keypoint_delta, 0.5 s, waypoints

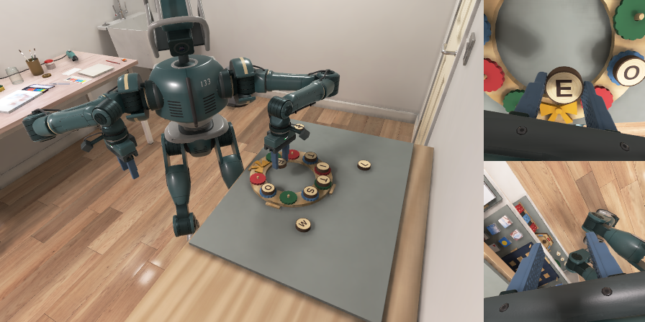R -398 604 755, 0 100 0, -71 0 71, 54. L 88 672 844, 1 100 -2, -69 0 -72, 44. Base. Camera 760, -4 62 79, 100 7 0

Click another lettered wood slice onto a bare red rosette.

R500500500500500500500500500 L542500607508500509492500497 B500500500
